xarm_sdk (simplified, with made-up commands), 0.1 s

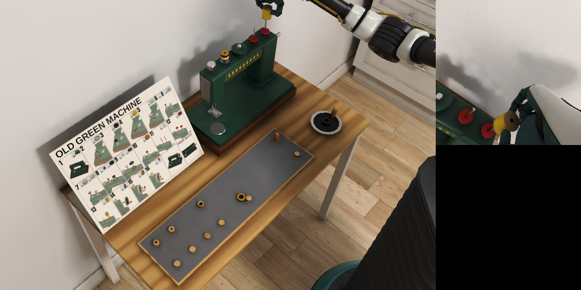R 454 -740 339, 0 0 -100, 71 -71 0, 16, tips 17 25 107, 18 67 108, 6 45 63, -10 42 57, -22 42 52. Base. Camera 619 471 1222, 0 -61 -80, -100 0 0
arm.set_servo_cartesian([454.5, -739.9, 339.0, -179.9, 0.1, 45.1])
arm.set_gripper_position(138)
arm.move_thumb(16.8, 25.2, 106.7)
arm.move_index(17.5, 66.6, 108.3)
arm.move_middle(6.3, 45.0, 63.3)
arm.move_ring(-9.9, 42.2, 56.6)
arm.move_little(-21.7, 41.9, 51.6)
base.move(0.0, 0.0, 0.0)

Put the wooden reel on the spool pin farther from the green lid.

arm.set_servo_cartesian([454.1, -739.8, 323.8, -179.9, 0.2, 45.1])
arm.set_gripper_position(2)
arm.move_thumb(17.1, 27.9, 105.5)
arm.move_index(18.4, 60.9, 106.3)
arm.move_middle(6.3, 45.0, 63.2)
arm.move_ring(-10.0, 41.7, 57.1)
arm.move_little(-21.2, 41.4, 51.9)
base.move(0.2, 0.1, 0.0)
